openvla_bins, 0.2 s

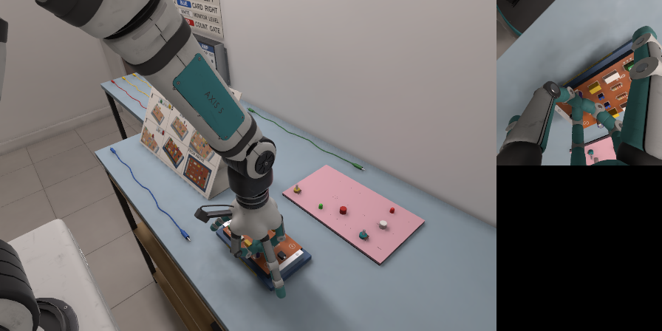R 19 177 672, 7 78 62, 77 -44 47, 0, tips 0 -7 133, 106 -34 135, 6 4 133, -6 4 133, -107 -35 134. Base. Camera 1403, -7 -79 -61

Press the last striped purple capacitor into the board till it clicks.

128 129 129 128 128 128 0 128 128 128 128 128 128 128 128 128 128 128 128 128 128 128 128 128 128
